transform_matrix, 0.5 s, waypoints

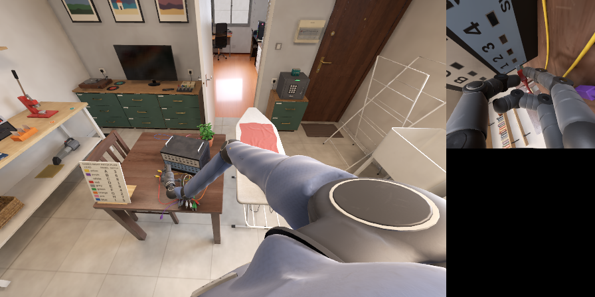R 978 -84 822, 98 -8 -20, -13 54 -83, 0, tips 0 -11 166, 15 13 177, -15 -26 119. Base. Camera 128 -49 1731, 61 -39 -69, -54 -84 0
matrix: -0.174 -0.129 0.976 0.978 -0.840 0.537 -0.079 -0.084 -0.514 -0.833 -0.202 0.822; gripper: 0.000; thumb: 0.000 -0.011 0.166; index: 0.015 0.013 0.177; middle: -0.015 -0.026 0.119
base: 0.000 0.000 0.000

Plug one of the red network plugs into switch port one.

matrix: -0.115 -0.075 0.991 0.984 -0.853 0.519 -0.059 -0.093 -0.510 -0.851 -0.124 0.819; thumb: 0.000 -0.001 0.159; index: 0.015 -0.003 0.170; middle: -0.015 -0.025 0.118
